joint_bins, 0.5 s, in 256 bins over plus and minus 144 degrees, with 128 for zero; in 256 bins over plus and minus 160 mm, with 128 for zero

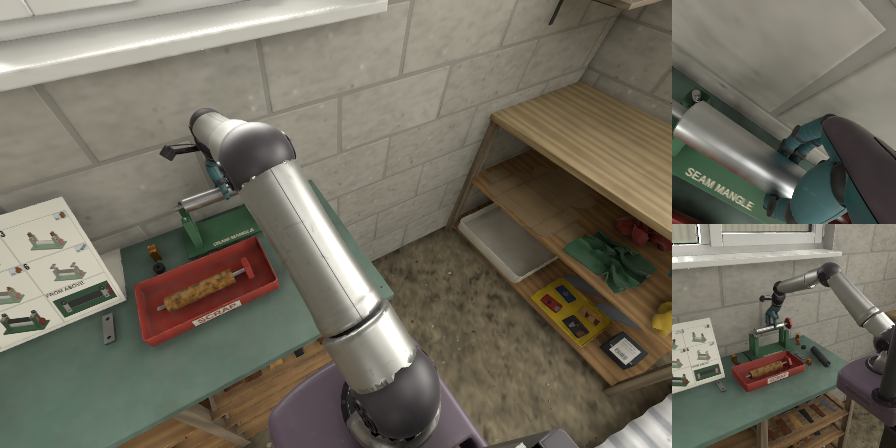R joints -10 58 -6 54 4 49 5, 723 90 158, -31 0 -95, 95 0 -31, 34, tips 15 23 124, 23 72 126, 5 72 125, -11 43 56, -22 42 51. Torso joints 763. Base. Camera 12 118 803, 55 -30 -78, -47 -88 0

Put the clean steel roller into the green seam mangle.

128 129 128 129 128 125 128 50 128 128 128 128 128 128 128 128 128 128 128 128 128 128 128 128 128 128 128
